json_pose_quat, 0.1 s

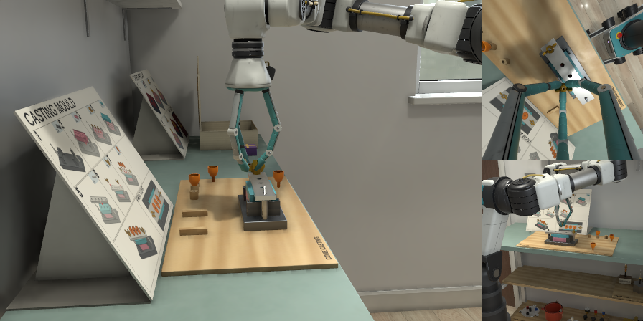R 526 -94 114, 1 0 -100, -53 85 -1, 11, tips 0 -10 199, 10 6 199, -11 7 199. Base. Camera 473 851 334, 7 -97 -22, -100 -7 -2
{"arm": {"position": [0.526, -0.094, 0.114], "rotation": [0.003, -0.275, 0.961, -0.002], "gripper": 0.011, "thumb": [0.000, -0.010, 0.199], "index": [0.010, 0.006, 0.199], "middle": [-0.011, 0.007, 0.199]}, "base": [0.000, 0.000, 0.000]}

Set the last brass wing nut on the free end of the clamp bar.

{"arm": {"position": [0.507, -0.051, 0.121], "rotation": [0.003, -0.459, 0.888, 0.000], "gripper": 0.000, "thumb": [0.000, -0.004, 0.197], "index": [0.000, 0.002, 0.196], "middle": [-0.002, 0.003, 0.196]}}
